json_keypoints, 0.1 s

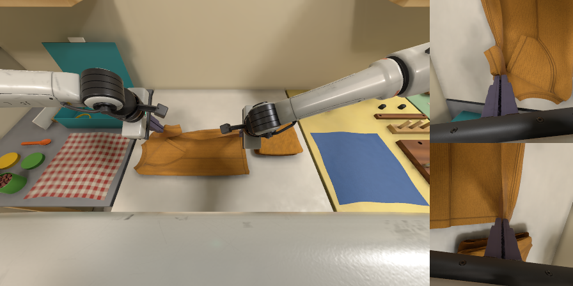R 486 -112 852, 49 0 -87, 87 -1 49, 2. L 464 202 914, 39 -1 -92, -92 0 -39, 2. Base. Head 0 57. Camera 140 0 1322, 54 0 -84, 0 -100 0
{"right": {"points": [427.8, -112.1, 957.0, 476.4, -112.3, 846.7, 495.9, -112.4, 857.5]}, "left": {"points": [416.9, 203.1, 1024.0, 453.5, 202.1, 909.3, 473.7, 202.0, 917.8]}, "base": [0.0, 0.0, 0.000], "head": [0.000, 0.999]}

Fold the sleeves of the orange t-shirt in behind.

{"right": {"points": [412.9, -111.1, 948.2, 470.1, -112.2, 842.2, 486.8, -112.3, 853.1]}, "left": {"points": [387.6, 203.1, 1008.2, 431.0, 202.1, 895.9, 449.0, 202.0, 904.6]}, "base": [-0.1, 0.0, 0.000]}
